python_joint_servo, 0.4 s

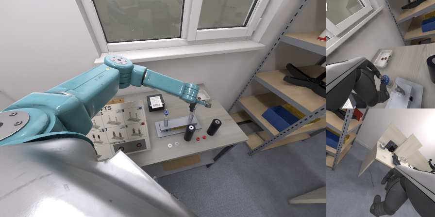R joints 94 58 -89 107 -126 104 -70, 504 -379 280, 0 0 -100, 41 -91 0, 22, tips 16 21 106, 17 72 108, 6 44 74. L joints 87 34 -103 95 39 -67 96, 580 163 164, 6 -7 -100, -96 -29 -4, 9, tips 17 -30 107, 18 -62 108, 6 -45 63. Torso joints 335. Base. Head 36 48. Camera 122 46 640, 54 39 -74, 59 -81 0
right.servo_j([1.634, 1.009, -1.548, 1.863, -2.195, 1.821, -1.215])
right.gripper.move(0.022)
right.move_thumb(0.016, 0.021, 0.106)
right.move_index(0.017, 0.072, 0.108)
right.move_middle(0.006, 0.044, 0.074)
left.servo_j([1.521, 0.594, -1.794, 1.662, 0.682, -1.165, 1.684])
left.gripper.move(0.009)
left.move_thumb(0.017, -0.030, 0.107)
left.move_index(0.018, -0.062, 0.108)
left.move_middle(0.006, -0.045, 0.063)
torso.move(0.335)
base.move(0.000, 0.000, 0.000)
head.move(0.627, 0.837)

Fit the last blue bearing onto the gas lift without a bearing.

right.servo_j([1.634, 1.010, -1.548, 1.864, -2.195, 1.821, -1.214])
left.servo_j([1.531, 0.599, -1.786, 1.672, 0.693, -1.175, 1.676])
left.gripper.move(0.013)
left.move_thumb(0.017, -0.026, 0.107)
left.move_index(0.017, -0.067, 0.108)
left.move_middle(0.007, -0.044, 0.065)
head.move(0.626, 0.836)
